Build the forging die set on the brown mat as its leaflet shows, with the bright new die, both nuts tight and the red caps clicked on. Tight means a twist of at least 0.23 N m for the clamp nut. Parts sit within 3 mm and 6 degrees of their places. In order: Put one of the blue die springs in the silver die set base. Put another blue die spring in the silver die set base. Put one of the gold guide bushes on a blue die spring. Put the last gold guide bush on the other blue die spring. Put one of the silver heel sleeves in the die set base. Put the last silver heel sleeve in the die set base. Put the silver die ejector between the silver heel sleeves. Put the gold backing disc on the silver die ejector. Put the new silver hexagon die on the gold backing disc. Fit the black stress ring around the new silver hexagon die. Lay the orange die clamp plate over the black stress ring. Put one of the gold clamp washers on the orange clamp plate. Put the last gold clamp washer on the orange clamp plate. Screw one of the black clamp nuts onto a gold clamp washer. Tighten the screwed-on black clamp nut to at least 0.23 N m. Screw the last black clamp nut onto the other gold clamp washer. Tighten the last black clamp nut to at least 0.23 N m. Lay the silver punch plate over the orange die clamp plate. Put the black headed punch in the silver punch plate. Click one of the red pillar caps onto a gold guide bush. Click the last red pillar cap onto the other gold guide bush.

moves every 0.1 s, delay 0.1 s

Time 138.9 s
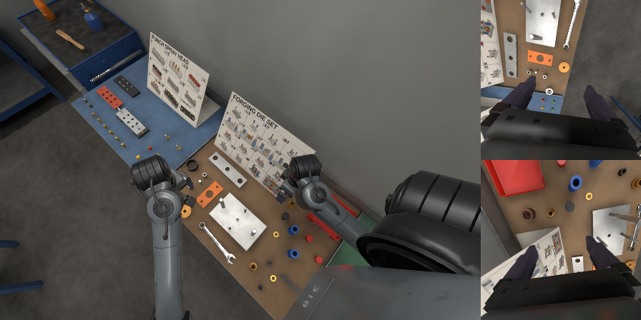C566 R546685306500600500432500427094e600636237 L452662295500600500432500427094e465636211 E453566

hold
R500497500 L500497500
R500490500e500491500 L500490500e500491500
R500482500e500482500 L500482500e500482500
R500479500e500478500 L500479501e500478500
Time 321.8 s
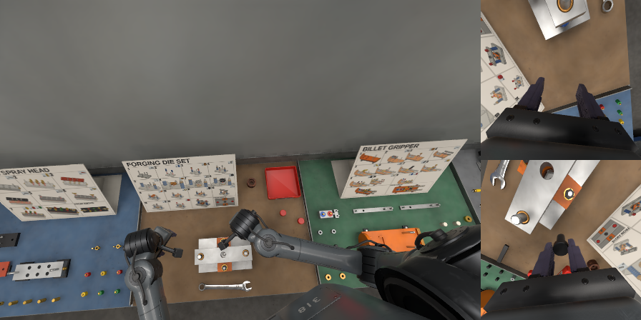C569 R502709260500600500419500559029e587649238 L427712251500600500445500417063e466650172 E471569

R480480477500484500500 L459505509500510501500
R479484476499484500500 L469503506500506500500
R477492473499483500500 L483502503500503500500
R477500472500484500500
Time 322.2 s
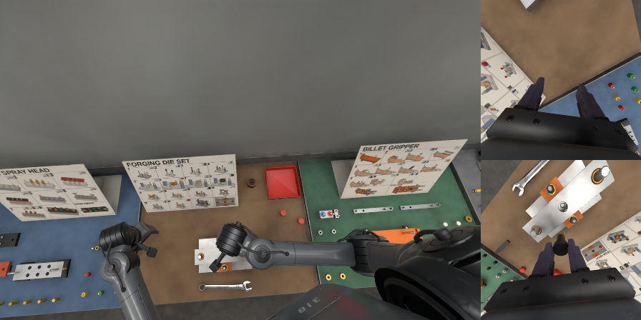C569 R493702249500600500407500536029e581650243 L411714255501600500434500425063e461650181 E471569

R480502475500488501500
R484502480499492501500
R491501489499496500500
hold
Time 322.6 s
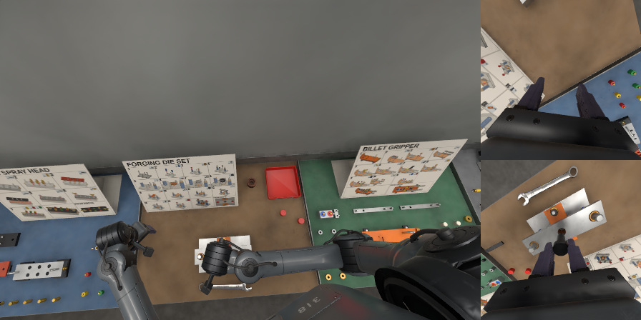C569 R485703239500600500402500521029e574650242 L411714255500600500434500425063e460650181 E471569

R500499500
hold
hold
hold
hold
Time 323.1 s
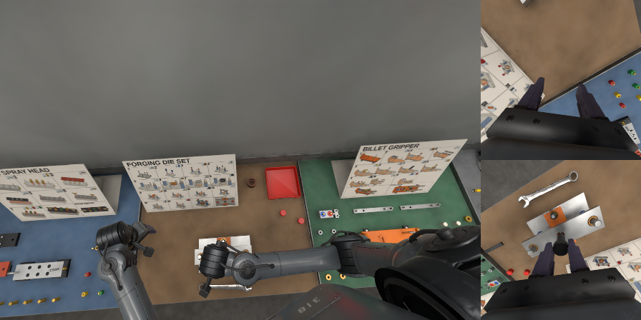C569 R485703239500600500402500520029e574650242 L411714255500600500434500425063e460650180 E471569

hold
R500506500
R500514500
R500519500
R500521501
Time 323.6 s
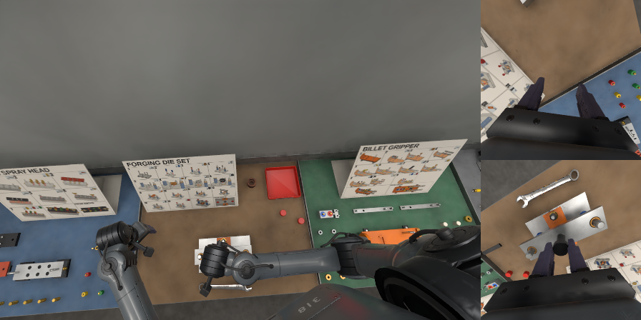C569 R485708239500600499402500520029e574650240 L411714255500600500434500425063e460650180 E471569

R500523501
R500522500
R500513500
hold
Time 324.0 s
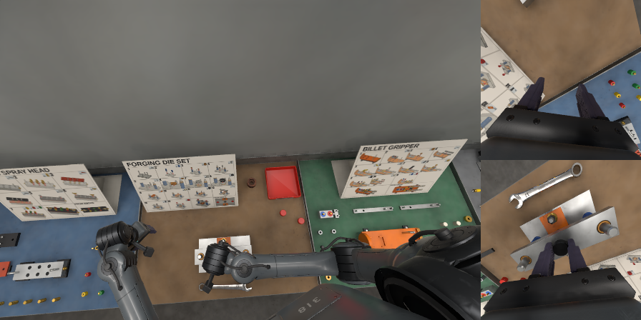C569 R485717239500600499402500520029e574650237 L411714255500600500434500425063e460650180 E471569

R500500500
hold
R500500500500500500513
hold
R500499500
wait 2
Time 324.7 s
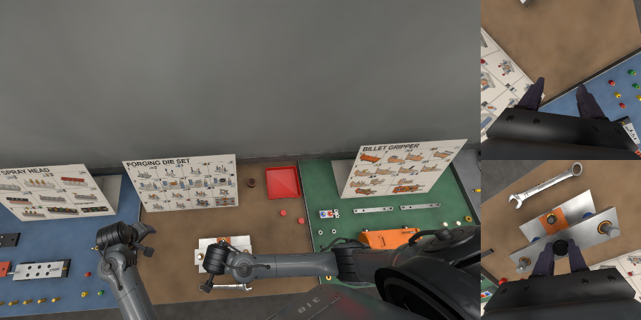C569 R485716239500600499402500520040e574650237 L411714255500600500434500425063e460650180 E471569

hold
R501498500
R504488502500498500500
R510478504501496500500
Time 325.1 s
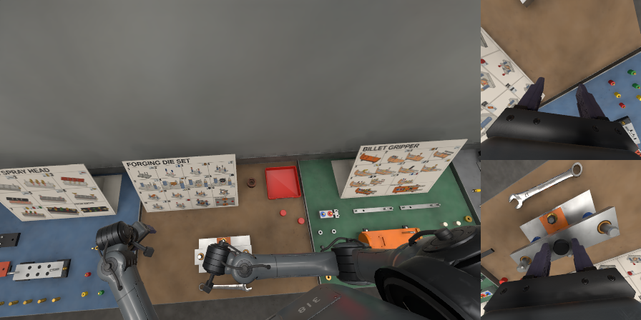C569 R485714239500600499402500519042e575650238 L411714255500600500434500425063e460650180 E471569

R525479510501491500500 L500500500
R539487516500485500500
R547495518499479500500
R547500518500476500500
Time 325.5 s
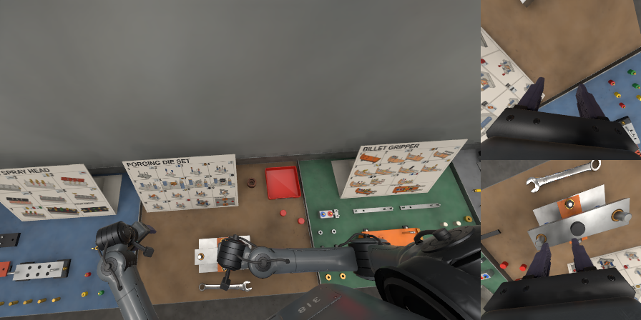C569 R500708245499600500400499498042e590648238 L411714255500600500434500425063e461650180 E471569

R546506518500474499500
R546511518500473499500
R544516517500472500500
R543520517501472500500
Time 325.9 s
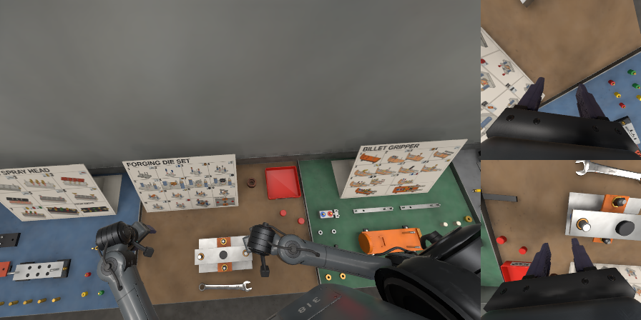C569 R520712253500600499409500458042e606641226 L411714255500600500434500425063e461650180 E471569

R542521517501472500500
R542522517500472500500e515488483
R542522516500472500500e514490492
R542521517500473500500
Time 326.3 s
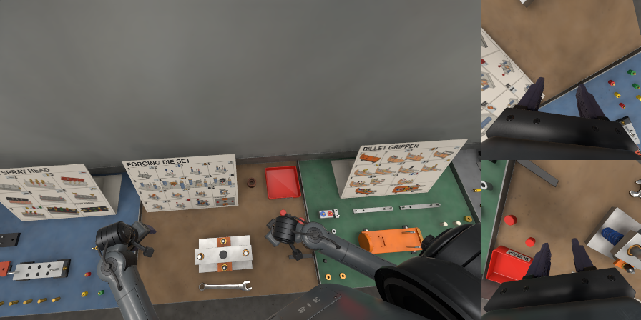C569 R539722260499600500435500424042e613636219 L411714255500600500434500425063e461651180 E471569

R543521517500475499500
R543522517500477499500
R542521517500480500500
R540520516500483500500
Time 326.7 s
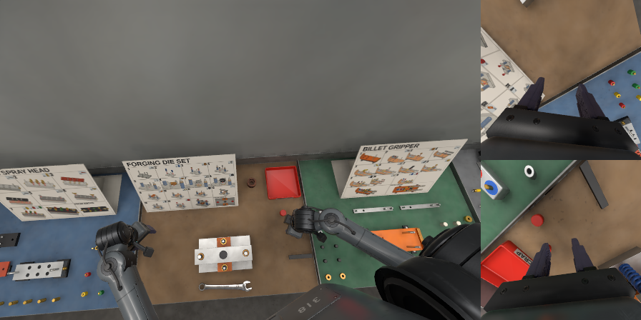C569 R558731267500600500466500406042e621631225 L411714255500600500434500425063e461650180 E471569

R533517513500487500500
R524512510500491500500
R513506505
hold
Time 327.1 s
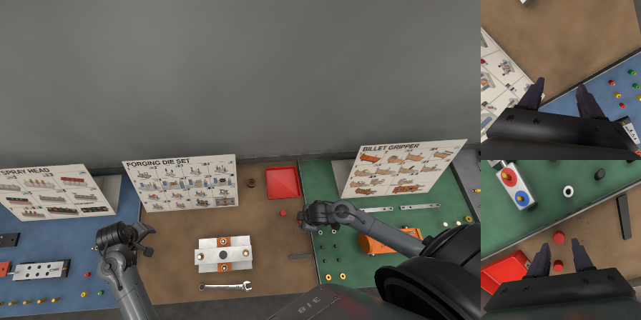C569 R569737272500600500480500402042e626628231 L411714255500600500434500425063e461650180 E471569

R500500499500500500500
hold
R500502500
R501511501
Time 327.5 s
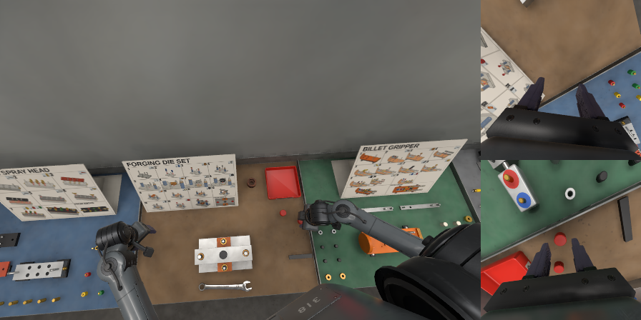C569 R569737272500600500480500402042e626628231 L411714255500600500434500425063e461650180 E471569

R501520501
R500523501
R499520500
R499511500
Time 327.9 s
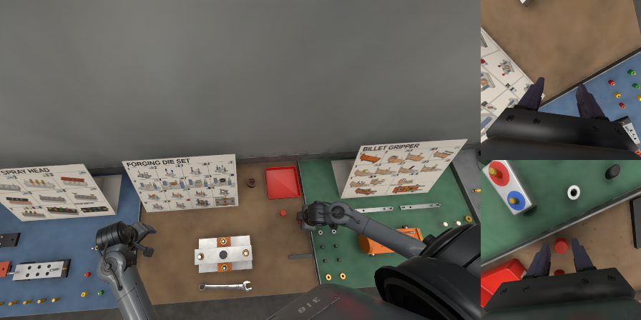C569 R569746272500600500480500402042e622631233 L411714255500600500434500425063e460650180 E471569

R501503500
R501500500
hold
R500500500500500500460
R500500500500500500460
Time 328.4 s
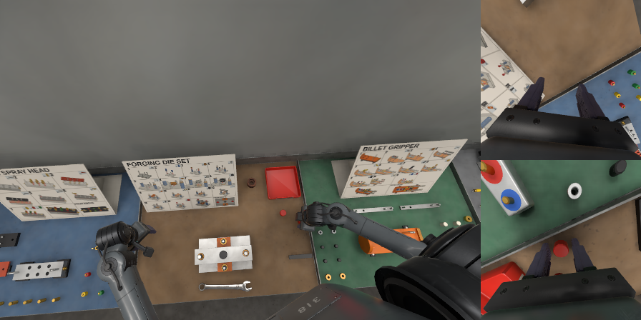C569 R569747272500600500480500402042e622632233 L411714255500600500434500425063e460650180 E471569

R500500500500500500460
hold
R500500500500500500462
hold
hold
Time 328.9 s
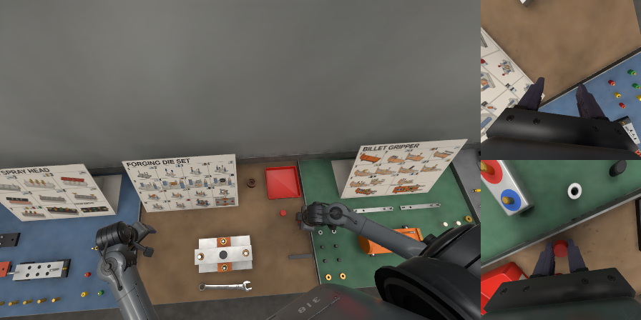C569 R569747272500600500480500402027e622632233 L411714255500600500434500425063e461650180 E471569

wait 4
R496485498
R491470496
R479467489
R466471483
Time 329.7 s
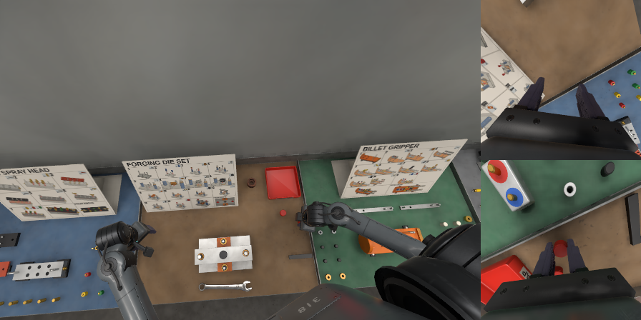C569 R567739271500600500480500402027e624630231 L411714255500600500434500425063e461650180 E471569

R458474479
R457475478
R457476478
R457476479
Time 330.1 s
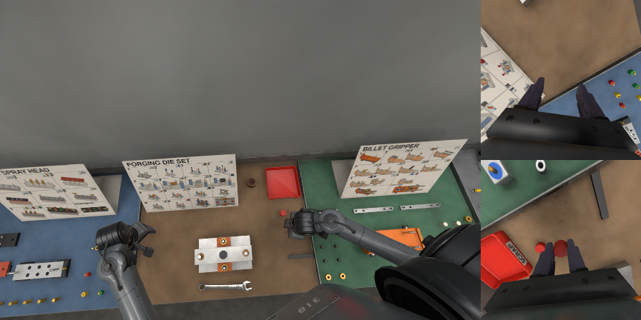C569 R549727262500600500480500402027e619633227 L411714255500600500434500425063e461650180 E471569

R457477479
R457477478
R458477478
R457476478
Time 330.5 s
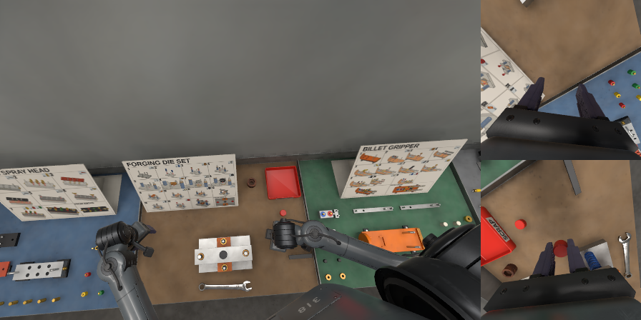C569 R529716252500600500480500402027e611639229 L411714255500600500434500425063e460650180 E471569

R457477478
R458479479
R465487482
R473495486
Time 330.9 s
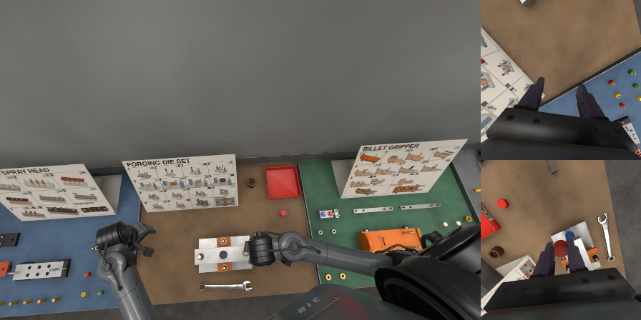C569 R511707243500600500480500402027e599645233 L411714255500600500434500425063e460650180 E471569

R485499493
hold
hold
hold
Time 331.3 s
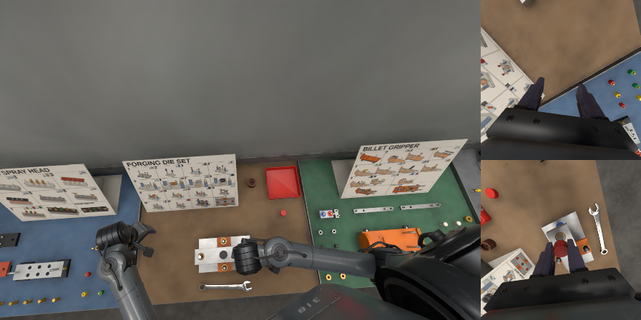C569 R506706241500600500480500402027e595646233 L411714255500600500434500425063e461650180 E471569

hold
hold
hold
R500507500
R500513500
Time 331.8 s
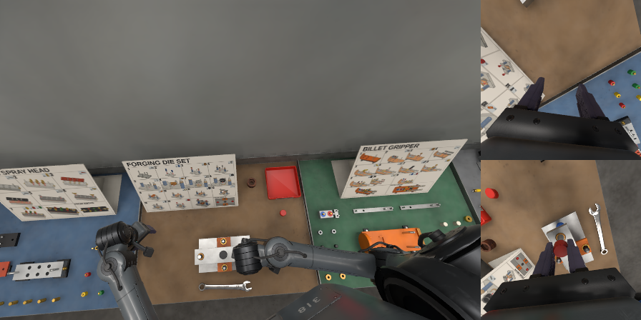C569 R506708240500600500480500402027e595646234 L411714255500600500434500425063e461650180 E471569

R501514500
R501512500
R501513499
R500512500
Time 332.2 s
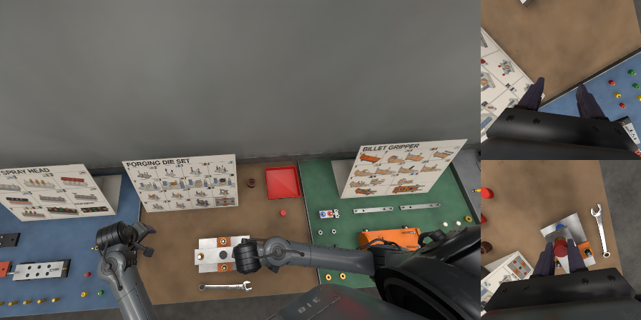C569 R506713240500600500480500402027e595647236 L411714255500600500434500425063e460651180 E471569

R500507500
R500507500
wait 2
R500504500
R500501500
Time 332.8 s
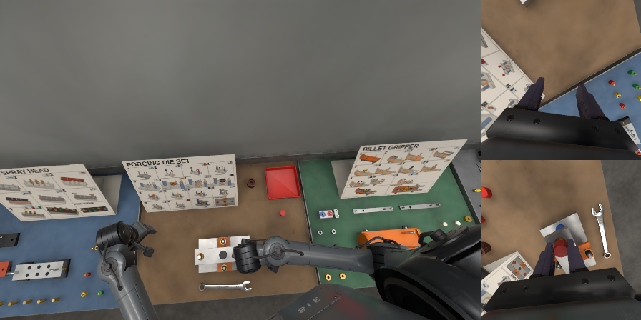C569 R506713240500600500480500402027e595647237 L411714255500600500434500425063e460651180 E471569

R500499500
R500498500
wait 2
R500498500500500500515
hold
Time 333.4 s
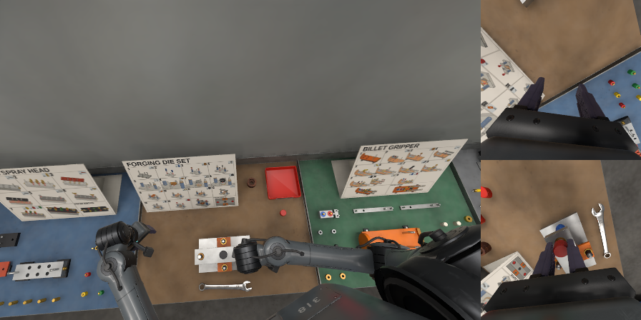C569 R506713241500600500480500402027e595646237 L411714255500600500434500425063e461650180 E471569

R500499500
hold
hold
R500498500
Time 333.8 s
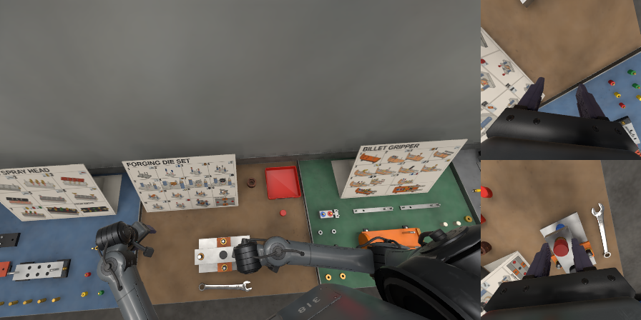C569 R506713240500600500480500402042e595646237 L411714255500600500434500425063e461650180 E471569

R500486500
R503475502500501500500
R514482512500503500500
R526496524500506500500
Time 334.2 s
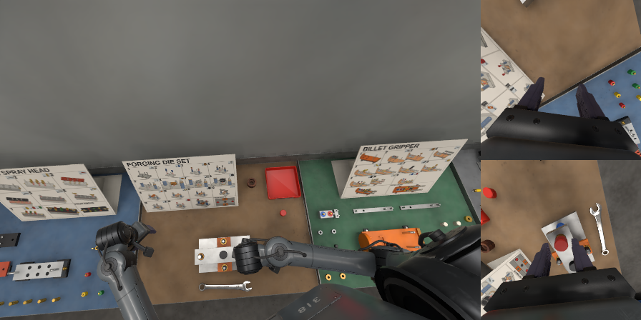C569 R507706241499600500479500402042e598645232 L411714255500600500434500425063e461650180 E471569

R532510529500509499500
R532519529500511499500
R531524529501512500500
R531526528501512500500
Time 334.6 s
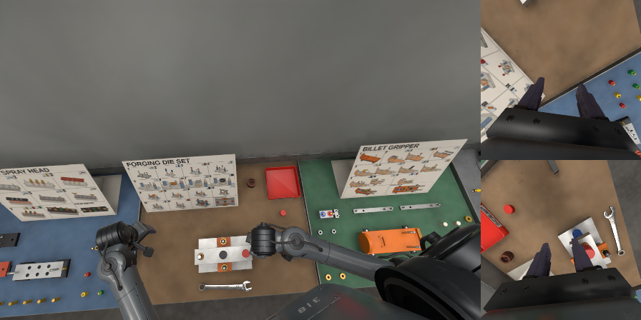C569 R520711254500600499465499406042e605641225 L411714255500600500434500425063e461650180 E471569

R530526528500513500500
R529526527500513500500
R529527527501512500500
R530526528501511500500
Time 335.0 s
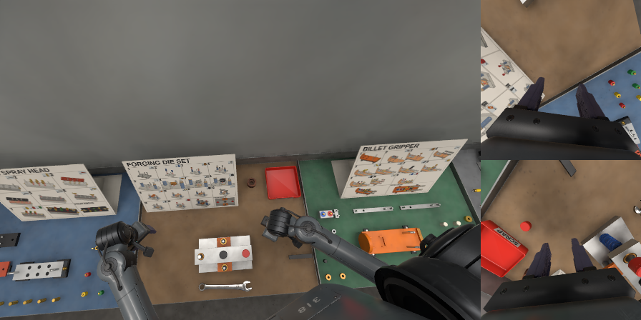C569 R534723266500600499448499415042e604640218 L411714255500600500434500425063e461650180 E471569

R530526528500510500500
R528525526500509500500e493504503
R523520522501507500500e497504507
R517514516501504500500e497503506
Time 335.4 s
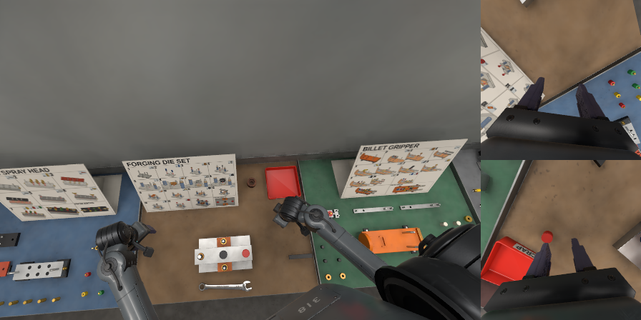C569 R547734277500600500436500423042e601642217 L411714255500600500434500425063e461651180 E471569

R508507508500502500500
R502502502
hold
hold
